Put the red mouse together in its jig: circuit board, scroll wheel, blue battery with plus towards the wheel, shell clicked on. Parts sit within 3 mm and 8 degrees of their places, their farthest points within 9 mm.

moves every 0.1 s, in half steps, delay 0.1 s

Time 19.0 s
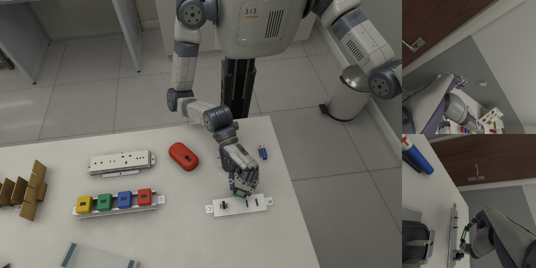C556 R524673323484568428589478460023t515521624i515573626m506545564r490542558l478541552e468686422 L598568324403498475478461589096t515512623i521394624m504394625r487393622l472396602e641637389

R483492588505452520500
R482508591505450520500
R484520581504454518500
R487524569502460517500e428466530
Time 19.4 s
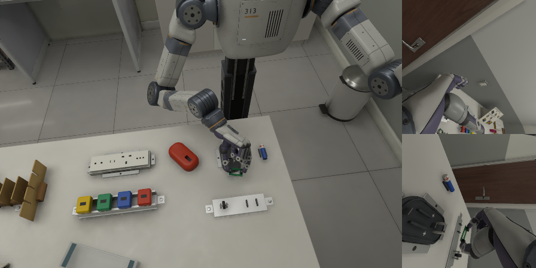C556 R521672340499569427599492491023t515521624i515573626m506545564r490542558l478541552e447678426 L598567324403498475478461589096t515512623i521394624m504394625r487393622l472396602e641637389

R492524548502470513500
R496516529501482506500
R497510512501492502500
hold
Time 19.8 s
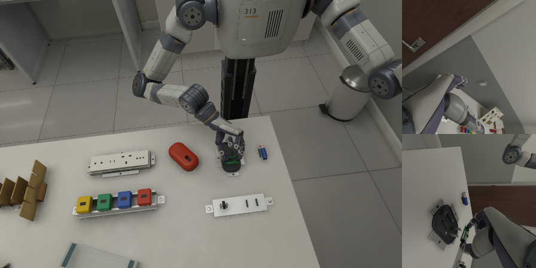C556 R520675349507569428600500510023t515521624i515573626m506545564r490542558l478541552e440675431 L598567324403498475478461589096t515512623i521394624m504394625r487393622l472396602e641637389

hold
R500500500
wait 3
R500502500
R499506503499500498500
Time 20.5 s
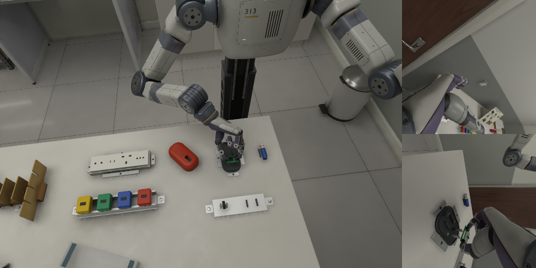C556 R520676350507569428600500510023t515521624i515573626m506545564r490542558l478541552e440675431 L598567324403498475478461589096t515512623i521394624m504394625r487393622l472396602e641637389

R499508503498500496500
R497510504
R498510501
R500508500
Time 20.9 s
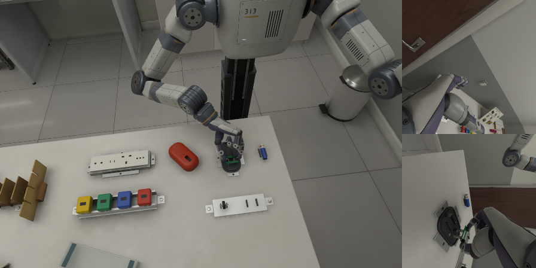C556 R520677350508569428599498510023t515521624i515573626m506545564r490542558l478541552e440675433 L598567324403498475478461589096t515512623i521394624m504394625r487393622l472396602e641637389

R502506499
R500504500
hold
hold
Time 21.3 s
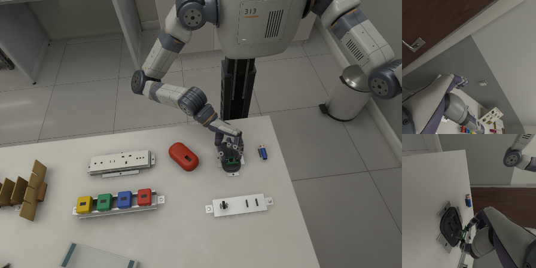C556 R520679350509569428599498510023t515521624i515573626m506545564r490542558l478541552e440675434 L598568324403498475478461589096t515512623i521394624m504394625r487393622l472396602e641637389

hold
R500504500
R500510500
R500516500
R500518500
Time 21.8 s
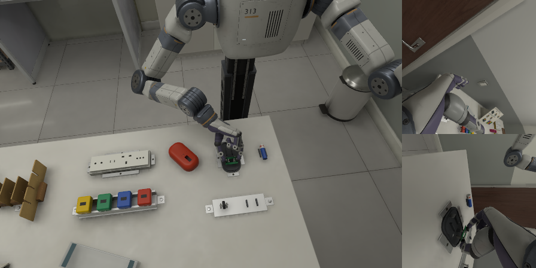C556 R520680350508569428599498510023t515521624i515573626m506545564r490542558l478541552e440675435 L598568324403498475478461589096t515512623i521394624m504394625r487393622l472396602e641637389

R500516500
R500512500
hold
hold
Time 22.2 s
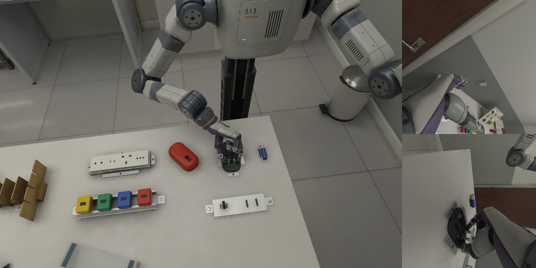C556 R520683350508569428599498510023t515521624i515573626m506545564r490542558l478541552e440676436 L598567324403498475478461589096t515512623i521394624m504394625r487393622l472396602e641637389

hold
Rt501504499i500496499
Rt501500500i500499500
Rt500498500i500502500
Rt499496500i500504500
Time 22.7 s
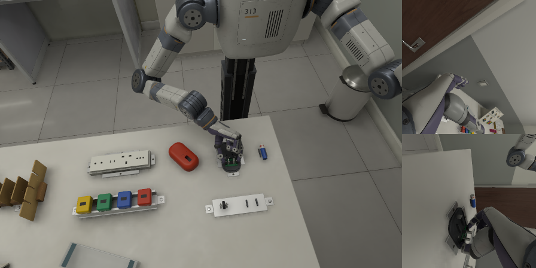C556 R520683350508569428599498510024t515519624i515573626m506545564r490542558l478541552e440676436 L598567324403498475478461589096t515512623i521394624m504394625r487393622l472396602e641637389

Ri500504500
Rt500497500m500500502r500500501l500500501
Rt500499500m500499505r500500503
Rm500500506r500499504l501497503
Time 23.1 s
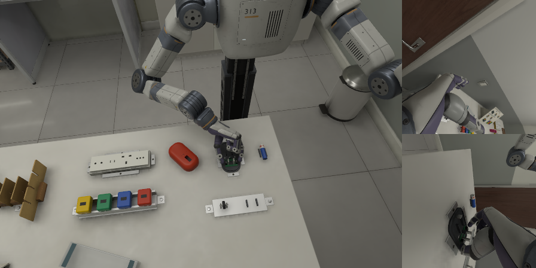C556 R520683350508569428599498510030t515516624i515577626m506545565r490542558l478541553e440676436 L598567324403498475478461589096t515512623i521394624m504394625r487393622l472396602e641637389

R500498500m500500506r500500504l501497504
R500492500m500500505r499500503
R500480500r500500502
R499466498r500500502l500500502
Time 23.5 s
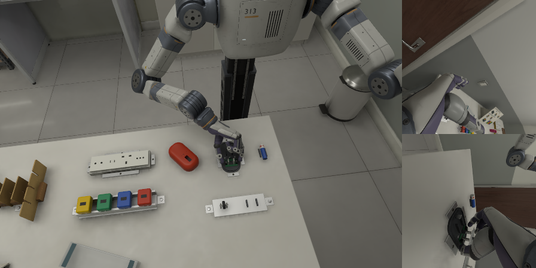C556 R520682350509569428599498510030t515516624i515578626m506544573r490541563l479538557e440675435 L598567324403498475478461589096t515512623i521394624m504394625r487393622l472396602e641637389

R498456492508508498500m500500501r500500502e513502467
R498454481521520497500
R495460467538534495500r500499501l500501501
R491468453553548494500r500499501
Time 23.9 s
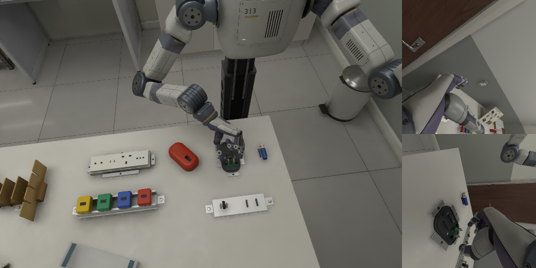C556 R519673348503575434600496501030t515516624i515578626m506544574r490541565l479538558e444676424 L598567325403498475478461589096t515512623i521394624m504394625r487393622l472396602e641637389

R486474443564560489500l500501501
R483480437568564480500
R479486439567564472500e562488426
R476490441563566465500e556492446
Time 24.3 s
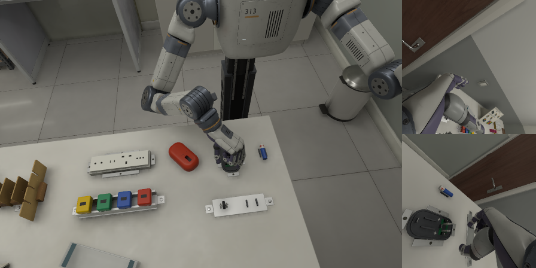C556 R516670338494597475591495458030t515516624i515578626m506544574r490540566l478539559e457674405 L598568324403498475478461589096t515512623i521394624m504394625r487393622l472396602e641637389

R474496442556566460500
R472502442551566453500
R470510443545566445500
R469516446538564441500
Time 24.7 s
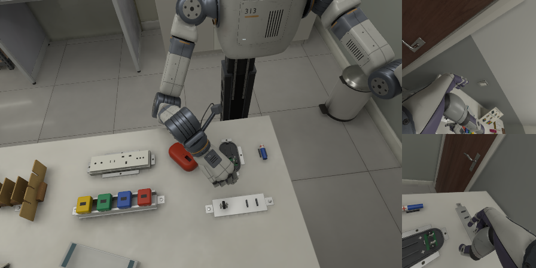C556 R511669327522597512560497420030t515516624i515578626m506544574r490540566l478539560e465674400 L598567324403498475478461589096t515512623i521394624m504394625r487393622l472396602e641637389

R471520450530562439500
R475520457521558443500
R477520467515548453500
R485512478509532469500
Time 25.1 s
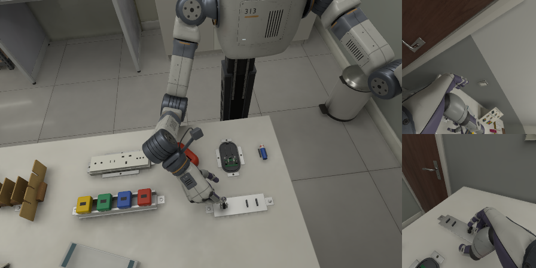C556 R507672317565575512520498402030t515516624i515578626m506544574r490540566l478539560e472680406 L598568324403498475478461589096t515512623i521394624m504394625r487393622l472396602e641637389

R492506488505518482500
R497504495501508493500
hold
hold
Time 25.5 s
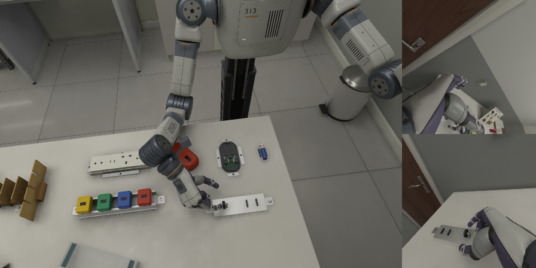C556 R506673315574566506509500400030t515516624i515578626m506544574r490540566l478539560e474681407 L598568324403498475478461589096t515512623i521394624m504394625r487393622l472396602e641637389

hold
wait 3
R505502496t500505500i500494500
R509504491
R515510486t500505500i500494500
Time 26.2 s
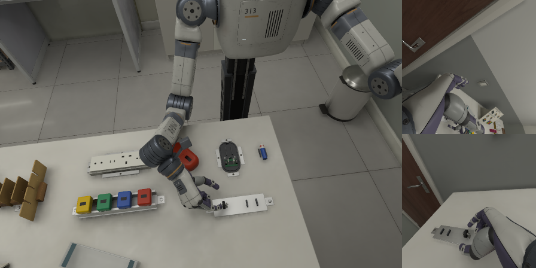C556 R507673314574567506509500400024t515519624i515573626m506544574r490540566l478539560e475681407 L598567324403498475478461589096t515512623i521394624m504394625r487393622l472396602e641637389

R519516484t500504500i500496500
R517520485t500501500e495498498
R513522489t501506499i501492498m500500498r500500498l501500498e485498501
R506522495t500502500i500499500m500499500r500500501l501500500
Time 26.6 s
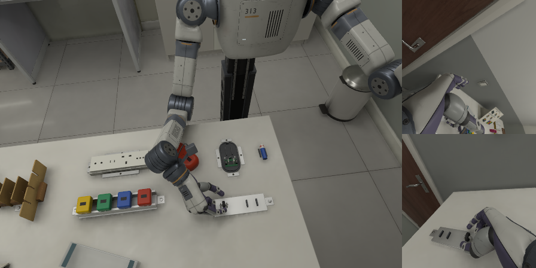C556 R510677311574567506509500400018t515523624i515568625m506544573r490540565l479539559e474681406 L598568324403498475478461589096t515512623i521394624m504394625r487393622l472396602e641637389

R501520497m500500501r500500501
R500514500500500500500l500500501
R500508500
R500504500i500501500
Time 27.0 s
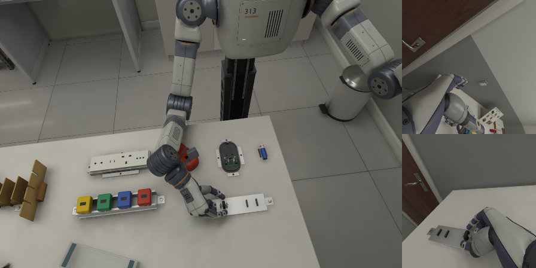C556 R511680311574567507509500400017t515524624i515569626m506544574r490540566l479539560e474681407 L598567324403498475478461589096t515512623i521394624m504394625r487393622l472396602e641637389

hold
hold
Rt500512500i500489500
Rt500505499i500494499m500500499r500500499l500500499
Rt500504500i500495500m500499500r500499500l501500500
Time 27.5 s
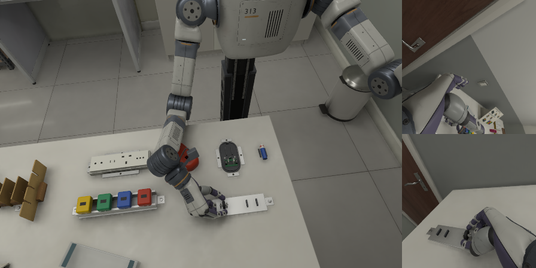C556 R510680311574567507509500400010t515529625i515565626m506544574r490540566l479539559e474681407 L598567324403498475478461589096t515512623i521394624m504394625r487393622l472396602e641637389

Rt500503499i500495499
Rt501508498i501491498m500500497r500500498l500500498
Rt501509498m500500497r500500497
Ri502491498m500500497r500500497l500500497
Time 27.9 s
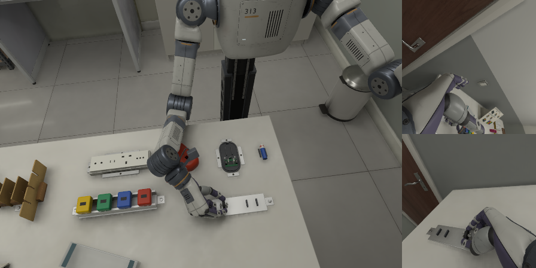C556 R511680311574567507509500400009t515529624i515563626m507544572r490540564l479539558e474681407 L598567324403498475478461589096t515512623i521394624m504394625r487393622l472396602e641637389

Ri501491498m500500497r500500497l501500497
Rm500500497r500500497
hold
Rm500500497r500501497l500501498
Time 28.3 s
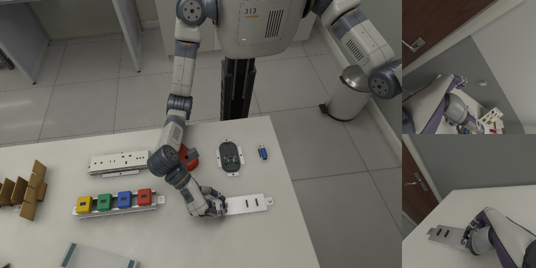C556 R511680311574567507509500400009t515529625i515563626m507544568r490540560l479540554e474681407 L598567324403498475478461589096t515512623i521394624m504394625r487393622l472396602e641637389

hold
R500494500
R501488502m500501498r499501499l500501499
R502474508
R504464518
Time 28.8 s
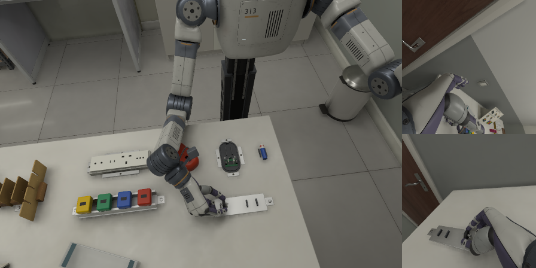C556 R511678311574567507509500400010t515529625i515563626m507545565r490541558l478541553e474681407 L598568324403498475478461589096t515512623i521394624m504394625r487393622l472396602e641637389

R509460538m500500499r500501499
R515466559
R520476579500498500500
R524490591
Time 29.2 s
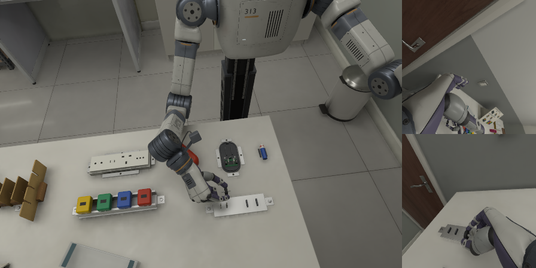C556 R513671322574567506509499400010t515529625i515563626m507545564r490542558l478541552e473684413 L598568324403498475478461589096t515512623i521394624m504394625r487393622l472396602e641637389

R521506590
R518516578
R513518554
R509514533e493508532
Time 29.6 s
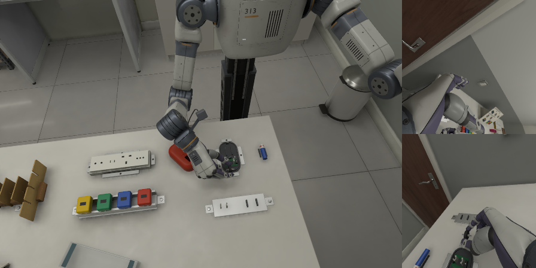C556 R517673338574567506509499400010t515529625i515563626m507545564r490542558l478541552e474689426 L598567325403498475478461589096t515512623i521394624m504394625r487393622l472396602e641637389

R504508513e489502514
Re493500503
hold
hold
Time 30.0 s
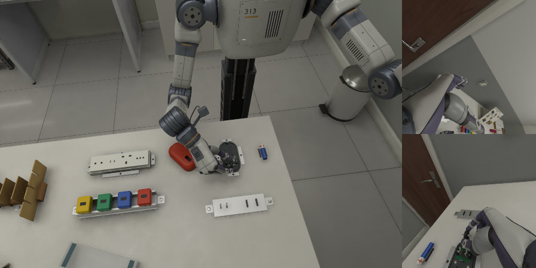C556 R518674340574567507510500400010t515529625i515563626m507545564r490542558l478541552e473689428 L598568324403498475478461589096t515512623i521394624m504394625r487393622l472396602e641637389

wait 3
R500502504
R502502513
R504504522501498497500
R504508531
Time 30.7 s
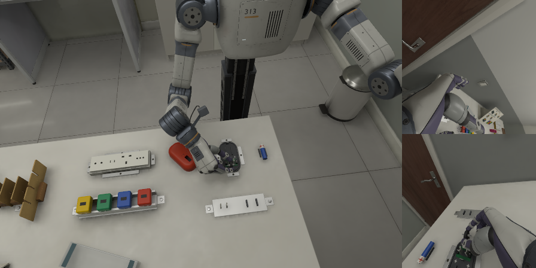C556 R518674341574567507510500400010t515529625i515563626m507545564r490542558l478541552e473690430 L598568324403498475478461589096t515512623i521394624m504394625r487393622l472396602e641637389

R504510531
R503510525
R502512514
R501516506
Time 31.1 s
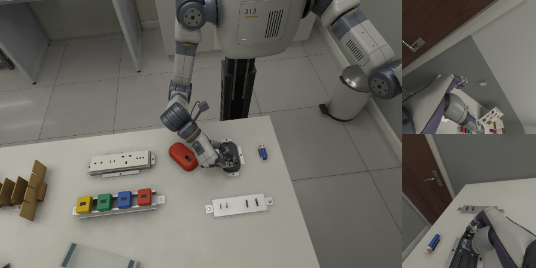C556 R519676347575566508511500401010t515529625i515563626m507545564r490542558l478541552e473691436 L598567325403498475478461589096t515512623i521394624m504394625r487393622l472396602e641637389

R501518502
R500518500
R500516500
R500510500e488498508
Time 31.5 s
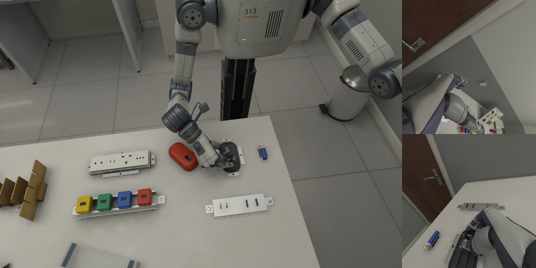C556 R519680348575566508511500401010t515529625i515563626m507545564r490542558l478541552e473691438 L598568324403498475478461589096t515512623i521394624m504394625r487393622l472396602e641637389

Re487496506
hold
hold
hold
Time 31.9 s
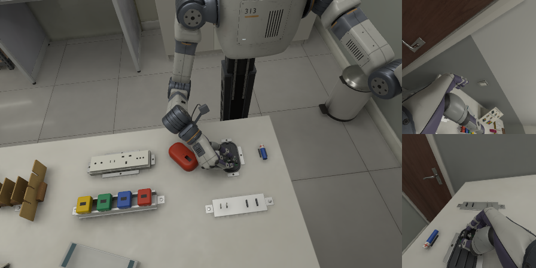C556 R519680348575566508511500401010t515529625i515563626m507545564r490542558l478541552e471691439 L598567324403498475478461589096t515512623i521394624m504394625r487393622l472396602e641637389

Rt500504499i501496499
Rt499500500i500499500
Rt500498500i500502500
Rt500496500i499504500
Rt500495499i499507499m500500502r500500502l500500502
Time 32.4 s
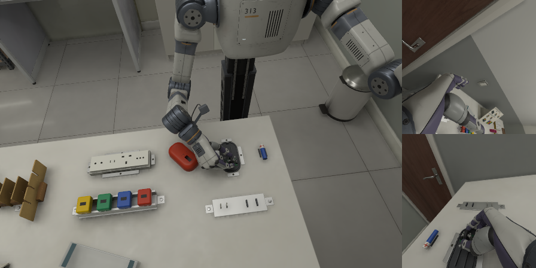C556 R519680348575566508511500401013t515527625i515565626m507545564r490542558l478541552e471691439 L598568324403498475478461589096t515512623i521394624m504394625r487393622l472396602e641637389

Rt500497500i500505499m500499505r500498503l500500503
Rt500499500i500502500m500500504r500497504l500500503
Rt500501500i500499500m499501504r500498503l501498503
R500498500m499501503r500500502l501498503
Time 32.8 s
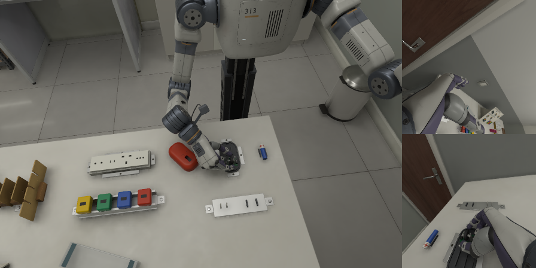C556 R519680348575566508511500401018t515524624i515570626m507544569r490539562l478540556e471691439 L598567324403498475478461589096t515512623i521394624m504394625r487393622l472396602e641637389

R500492500r500500502l501499503
R500482500i500499500m500500502r500500502l500500502
R500472500m500500502r500500502l500500502
R500472500
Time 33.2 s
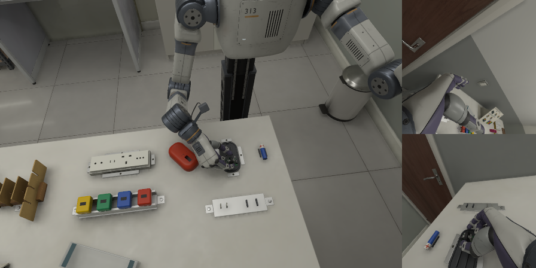C556 R519677348575566508511500401017t515524624i515569626m506544572r490539564l479539559e471690437 L598567324403498475478461589096t515512623i521394624m504394625r487393622l472396602e641637389

R500478500m500500502r500501501
R500486500499500498500r500501501
Rm500499501
Rm500499501
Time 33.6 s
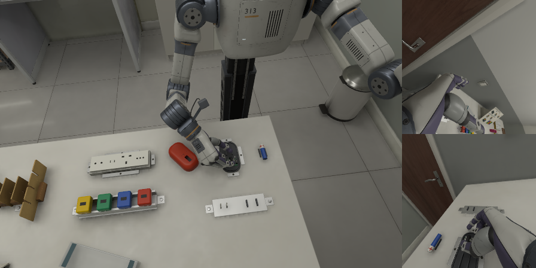C556 R519674348575566508510499401017t515524624i515569626m506544574r490540566l479539560e470690436 L598567324403498475478461589096t515512623i521394624m504394625r487393622l472396602e641637389

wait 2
Rt500499500i500502500
Rt500492502i500511502
Rt500479502i500523501
Rt500473500i500530498
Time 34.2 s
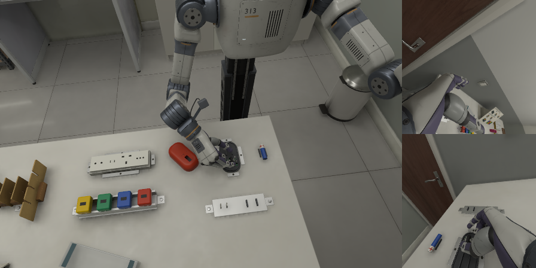C556 R519674348575566508511500401032t515515626i515581627m506543574r490540566l479539560e470690436 L598567324403498475478461589096t515512623i521394624m504394625r487393622l472396602e641637389

Rt500473497i500524496
hold
Rt500491498
hold
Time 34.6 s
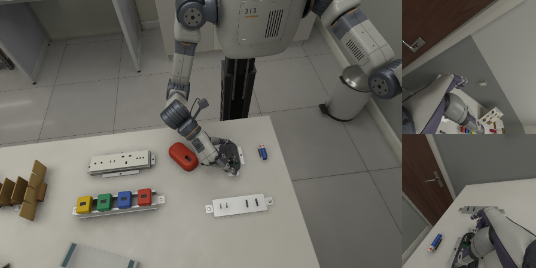C556 R519674348575566508511500401071t515488623i515605624m506543574r490540566l479539560e470690436 L598567324403498475478461589096t515512623i521394624m504394625r487393622l472396602e641637389

hold
hold
R504496500500492504500t500505501i500490502
R512492501497484512500t500515501i500482497
R524486499493468521500t500515500i500484496
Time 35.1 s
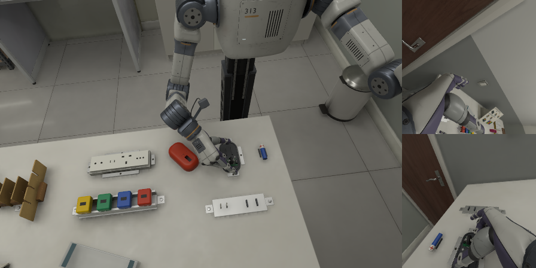C556 R520673348572568511516499401059t515494624i515594625m506543574r490540566l479539560e469689433 L598567325403498475478461589096t515512623i521394624m504394625r487393622l472396602e641637389

R536480500488454530500t500512495i501486486
R546476502483440539500t500510489i501488486
R551478504478434542500t501511484i502490489e488454392
R554484507473430540500t501511487i501491496e502456403
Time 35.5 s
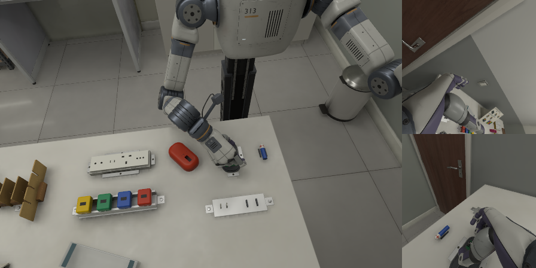C556 R527670349545586525553498415033t516512614i516576608m506543574r490540566l479539560e464682414 L598568324403498475478461589096t515512623i521394624m504394625r487393622l472396602e641637389

R556492511467430538500t501512493e511458417
R554498511463430533500t501510498i501495500e513464436
R553506514460430528500t501510499i501495500
R552514515457430521500t499498499i500498499
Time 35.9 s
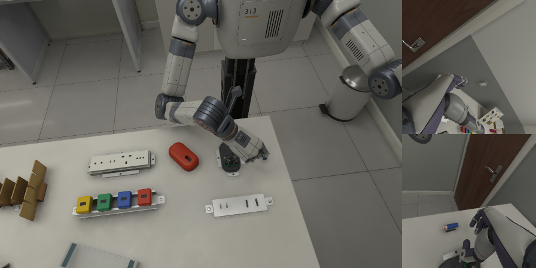C556 R537670351510598515588498452015t517525607i517568608m506543574r490540566l479539560e467674399 L598567324403498475478461589096t515512623i521394624m504394625r487393622l472396602e641637389

R547522515454432515500t499498499i500497499m500500497r500500498l500500497
R543526515456436510500t501500500i500498500m500501500r500500501l501500500
R535524512463446507500t501503501m500500501r500500501
R525520510473460504500t501504501l500500501
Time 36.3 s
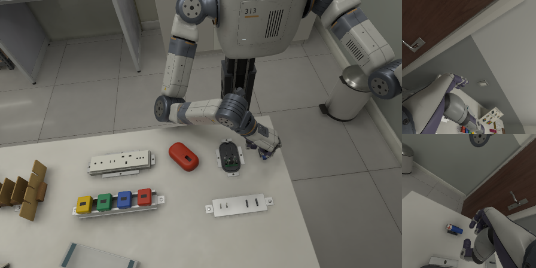C556 R546675353500599487600499496014t517525606i517566607m506544574r490540566l479539559e467672397 L598567324403498475478461589096t515512623i521394624m504394625r487393622l472396602e641637389

R516512506483474502500t500501500i500498500
R508506503491488500500t500503499i501496499m500500497r500500497l500500498
Rt500500499i500499500m500501500r500500499l501500500
Rt500501500i500502500m500500501r500500501l500500501
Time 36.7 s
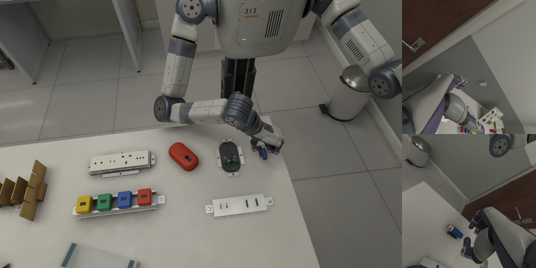C556 R548676353501598479600500508010t517528606i518563607m506543573r490540565l479539558e467672397 L598568324403498475478461589096t515512623i521394624m504394625r487393622l472396602e641637389

Rl500500501
hold
hold
R501506502
R500512504
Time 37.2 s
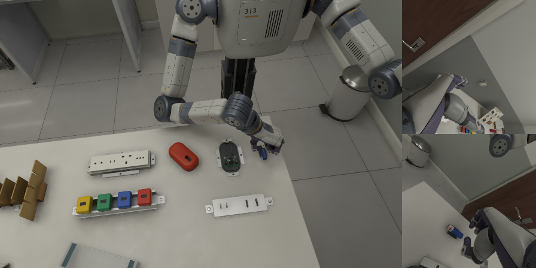C556 R548676353502598479600500508011t517528606i518566607m506543574r490540566l479539560e467672397 L598567324403498475478461589096t515512623i521394624m504394625r487393622l472396602e641637389

R501522511500498500500
R502528513
R502534513500498500500
R501534511
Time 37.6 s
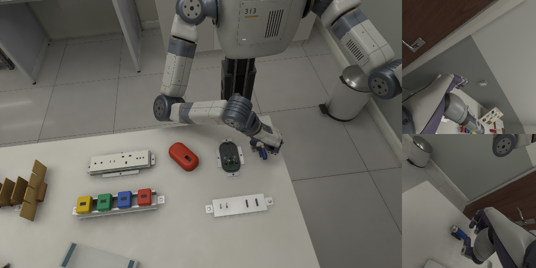C556 R548681355502598479600500509011t517528606i518566607m506543574r490540566l479539560e466674400 L598567324403498475478461589096t515512623i521394624m504394625r487393622l472396602e641637389

R501528506
R501522502
R500514500
R500510500
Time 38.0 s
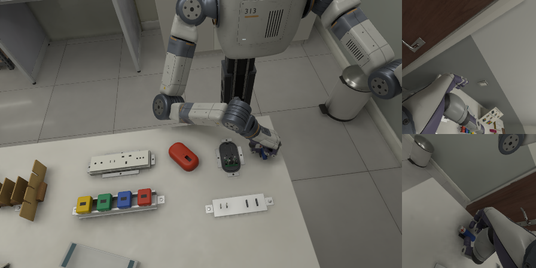C556 R549687356502598479600500509011t517528606i518566607m506543574r490540566l479539560e465676403 L598567324403498475478461589096t515512623i521394624m504394625r487393622l472396602e641637389

hold
hold
hold
Rt500505500i500495500
hold
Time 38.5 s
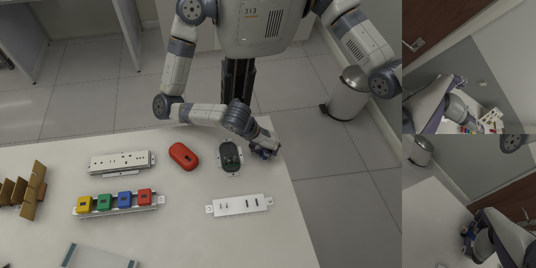C556 R549688356502598479600500509011t517529606i518566607m506543574r490540566l479539560e465676403 L598567324403498475478461589096t515512623i521394624m504394625r487393622l472396602e641637389

Ri500495500
Rt500502500i500500501
Rt500498499i500499499
Rt501500498i501497498m500500498r500500498l500500498
